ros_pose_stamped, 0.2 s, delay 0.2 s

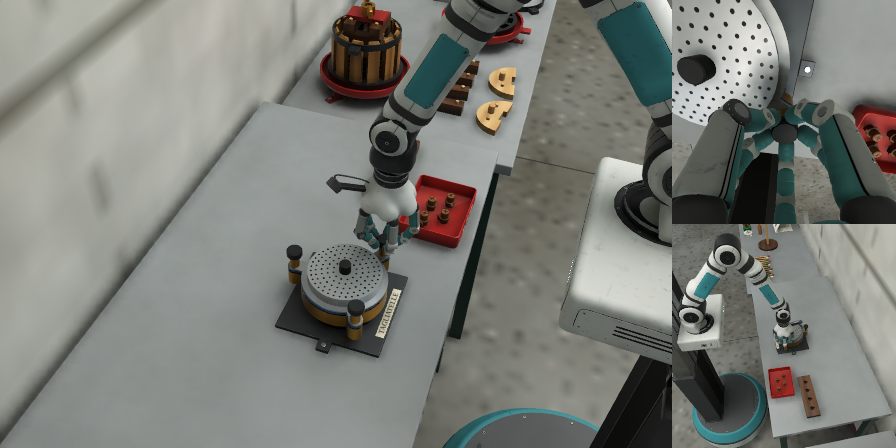R 485 5 109, 0 0 -100, -65 -76 0, 24, tips 0 -19 145, 18 -9 146, 15 14 145, -9 18 146, -18 -5 145. Base. Camera 230 870 1010, 27 -67 -69, -92 -39 2
pose: {position: {x: 0.4848, y: 0.0046, z: 0.1092}, orientation: {x: -0.937, y: 0.349, z: -0.002, w: 0.001}}
gripper: {position: 0.0238}
thumb: {thumb_x: 0.0000, thumb_y: -0.0192, thumb_z: 0.1450}
index: {index_x: 0.0179, index_y: -0.0091, index_z: 0.1457}
middle: {middle_x: 0.0148, middle_y: 0.0144, middle_z: 0.1453}
ring: {ring_x: -0.0093, ring_y: 0.0175, ring_z: 0.1456}
little: {little_x: -0.0182, little_y: -0.0050, little_z: 0.1451}
base: {forward: 0.0000, left: 0.0000, turn_left: 0.000}

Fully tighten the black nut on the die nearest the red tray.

pose: {position: {x: 0.4847, y: 0.0047, z: 0.1093}, orientation: {x: -0.942, y: 0.336, z: -0.001, w: 0.001}}
gripper: {position: 0.0095}
thumb: {thumb_x: 0.0000, thumb_y: -0.0128, thumb_z: 0.1417}
index: {index_x: 0.0091, index_y: 0.0014, index_z: 0.1406}
middle: {middle_x: 0.0048, middle_y: 0.0084, middle_z: 0.1404}
ring: {ring_x: -0.0064, ring_y: 0.0065, ring_z: 0.1408}
little: {little_x: -0.0075, little_y: -0.0076, little_z: 0.1400}
